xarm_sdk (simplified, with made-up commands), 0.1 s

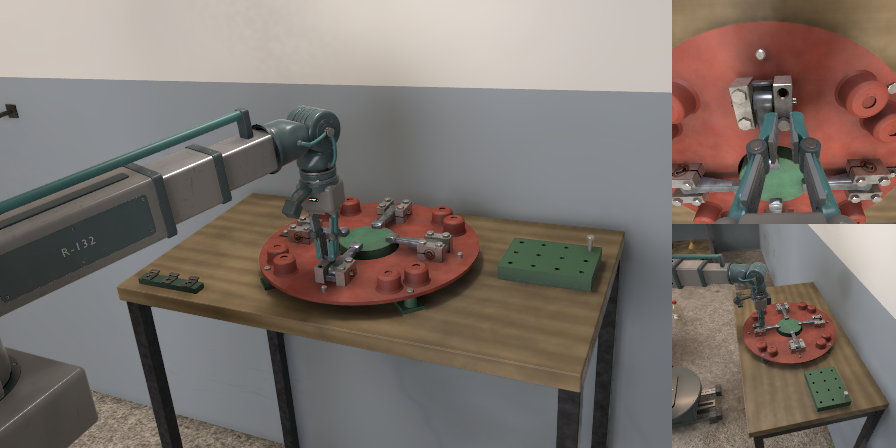R 634 -225 899, 1 -1 -100, 0 100 -1, 12. Camera -374 -805 1468, 80 44 -41, 44 -89 -9
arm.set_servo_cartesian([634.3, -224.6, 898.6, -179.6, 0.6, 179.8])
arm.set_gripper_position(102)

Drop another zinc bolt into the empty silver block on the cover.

arm.set_servo_cartesian([634.2, -224.5, 898.6, -179.6, 0.6, 179.8])
arm.set_gripper_position(192)
